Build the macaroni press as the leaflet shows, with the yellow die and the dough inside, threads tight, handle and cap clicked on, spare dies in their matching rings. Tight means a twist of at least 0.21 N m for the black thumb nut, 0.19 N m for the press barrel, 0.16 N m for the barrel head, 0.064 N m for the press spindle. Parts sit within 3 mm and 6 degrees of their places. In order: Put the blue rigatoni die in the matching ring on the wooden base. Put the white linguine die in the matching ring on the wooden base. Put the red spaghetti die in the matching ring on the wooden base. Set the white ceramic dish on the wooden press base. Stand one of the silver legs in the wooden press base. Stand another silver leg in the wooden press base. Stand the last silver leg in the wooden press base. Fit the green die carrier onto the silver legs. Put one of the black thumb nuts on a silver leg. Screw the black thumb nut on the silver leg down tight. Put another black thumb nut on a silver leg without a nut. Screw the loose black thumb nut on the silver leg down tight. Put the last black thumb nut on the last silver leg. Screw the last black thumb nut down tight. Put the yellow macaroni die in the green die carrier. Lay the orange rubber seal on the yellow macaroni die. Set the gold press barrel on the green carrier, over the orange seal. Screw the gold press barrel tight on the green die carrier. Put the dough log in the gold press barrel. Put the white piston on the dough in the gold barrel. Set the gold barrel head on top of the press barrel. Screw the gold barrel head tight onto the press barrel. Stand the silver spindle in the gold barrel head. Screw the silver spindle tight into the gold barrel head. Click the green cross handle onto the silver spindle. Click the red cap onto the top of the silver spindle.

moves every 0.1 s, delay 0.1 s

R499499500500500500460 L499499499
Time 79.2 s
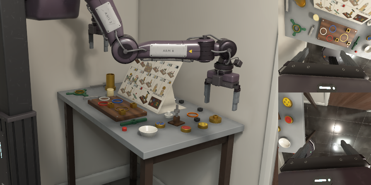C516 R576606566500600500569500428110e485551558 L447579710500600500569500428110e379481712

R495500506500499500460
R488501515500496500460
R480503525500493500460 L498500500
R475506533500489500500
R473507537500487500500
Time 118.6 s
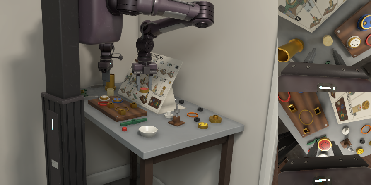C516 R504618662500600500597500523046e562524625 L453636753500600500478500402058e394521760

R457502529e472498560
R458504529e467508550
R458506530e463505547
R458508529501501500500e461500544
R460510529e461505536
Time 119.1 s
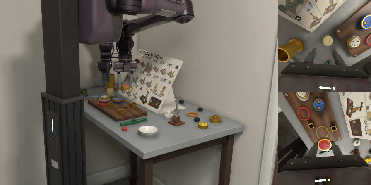C516 R481621679500600499597500523046e545524658 L453636753500600500478500402058e394521760

R460513529e462512528
R461517528e461518522
R464523526e462524516
R469528522
R479528514e475525503
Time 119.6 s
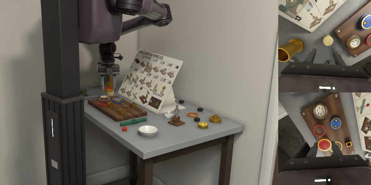C516 R459630695501600500598500522046e523532674 L453636753500600500478500402058e394521760

R490525507e487524496
R498518501e494517495
R500510499
hold
hold
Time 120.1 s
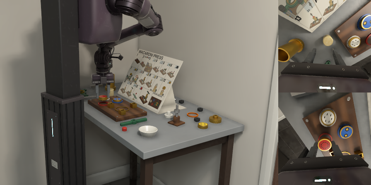C516 R453642700500600500598500522046e515542673 L453636753500600500478500402058e395521760

R500499498
hold
hold
hold
R501499498
hold
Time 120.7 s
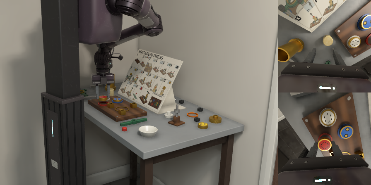C516 R453642700500600500598500522046e515542673 L453636753500600500478500402058e395521760

R501499498
hold
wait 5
R500504501
R501509502e497510497
R501510501e498513495
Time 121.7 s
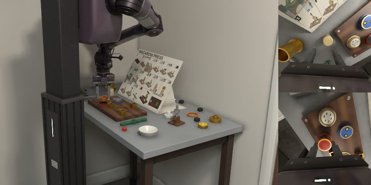C516 R454643700500600500598500522046e515542673 L453636753500600500478500402058e395521760

R501508500e499510495
R500505499
R500504498
R499503499
R500503499e499507497
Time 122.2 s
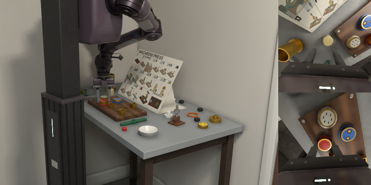C516 R454647700500600500598500522046e514547671 L453636753500600500478500402058e395521760

hold
hold
hold
hold
R499500499499500500512
hold
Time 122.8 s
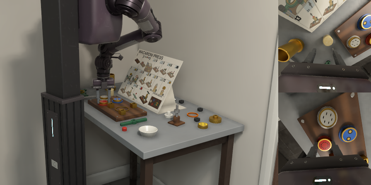C516 R454648700500600500598500522046e514549670 L453636753500600500478500402058e394521760

hold
hold
hold
hold
hold
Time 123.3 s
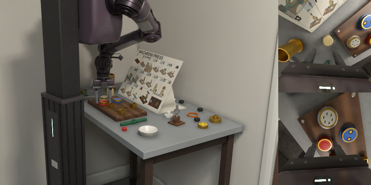C516 R454649700500600499598500522058e514549670 L453636753500600500478500402058e394521760

hold
R501486498501501500540
R503472496501501500540
R509464486500500500532
R516464474500501500500e528479497
R522470464e533473495
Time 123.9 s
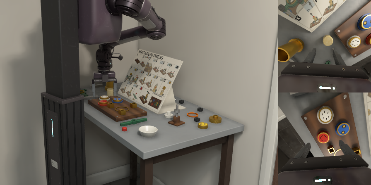C516 R456636697500600500598500521098e519545670 L453636754500600500478500402058e394521760

R526479457500502500500e532470493
R528486454499502500500e533478486
R529490453499502500500e533488478
R529494453500502500500e533493473
R529497453500502500500e531494470
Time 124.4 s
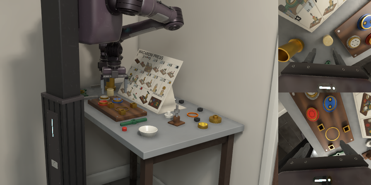C516 R471627674500600500598500518104e537533663 L453636753500600500478500402058e394521760

R528499453499503500500e531497465
R529500454500503500500e530501455
R529502454500502500500e530499449
R529504454500502500500e528499438
R529506454500502500500e525498424
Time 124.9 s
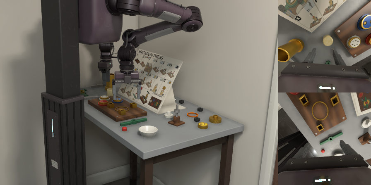C516 R487627649500600500599500513104e555532642 L453636753500600500478500402058e394521760

R528507453500502500500
R528509453500502500500
R528511455500502499500
R525513459500502500500
R523515464
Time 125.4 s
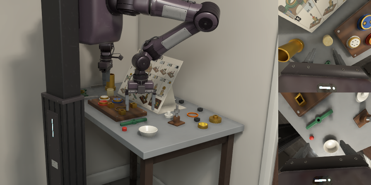C516 R503632624500600500600500509104e563525595 L453636753500600500478500402058e394521760

R519518471501501500500e470492436
R513521477e478500463
R508519486e492503488
R503513496e500505500
R500506500
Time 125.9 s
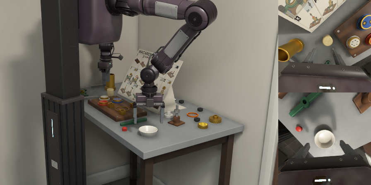C516 R511642612500600501600500507104e552521568 L453636753500600500478500402058e394521760

hold
R499500499
hold
hold
hold
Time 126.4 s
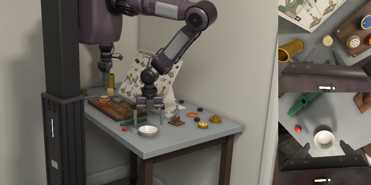C516 R511643612500600501600500507104e552522568 L453636753500600500478500402058e394521760

hold
R499500501
hold
hold
R499501499
R498507500499500499500
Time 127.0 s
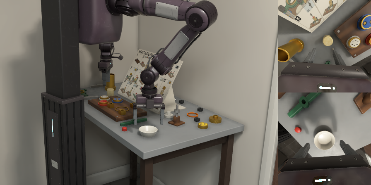C516 R511644613500600501600500507104e553523569 L453636753500600500478500402058e395521760

R498514501e506513513
R499516501e501514507
R499515499e499512503
R499510499e499508502
R499506499e499505501
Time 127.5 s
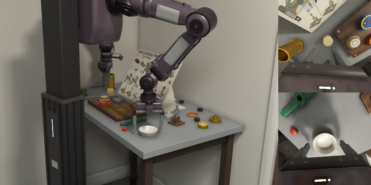C516 R510651613501600500600499507104e554529573 L453636753500600500478500402058e394521760

hold
hold
hold
R500500500500500500496
hold
hold
